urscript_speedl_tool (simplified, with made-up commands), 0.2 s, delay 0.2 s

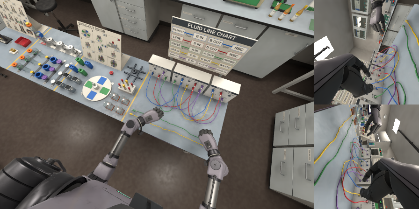R 316 787 113, 41 62 67, -70 -25 67, 7, tips 15 30 124, 22 63 125, 5 43 74, -11 40 66, -27 38 59. L 15 781 249, 42 61 67, -84 54 3, 9, tips 15 -30 125, 22 -64 125, 5 -43 74, -11 -40 66, -27 -38 60. Base. Camera 926, 0 93 36, 100 0 0

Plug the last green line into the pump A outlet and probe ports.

right: speedl(in_tool([0.017, -0.075, 0.027, 0.57, -0.40, 0.77]), a=5)
right: rq_move(230)
right: set_thumb([-0.003, -0.018, 0.005])
right: set_index([0.000, 0.018, 0.006])
right: set_middle([0.000, 0.004, 0.006])
right: set_ring([0.000, 0.004, 0.006])
right: set_little([0.000, 0.000, 0.000])
left: speedl(in_tool([-0.068, 0.128, 0.020, -0.66, -0.57, -0.67]), a=5)
left: rq_move(232)
left: set_thumb([0.000, 0.000, 0.000])
left: set_index([0.000, 0.000, 0.000])
left: set_middle([0.000, 0.000, 0.000])
left: set_ring([0.000, 0.000, 0.000])
left: set_little([0.000, 0.000, 0.000])
set_base([0.000, 0.000, 0.00])
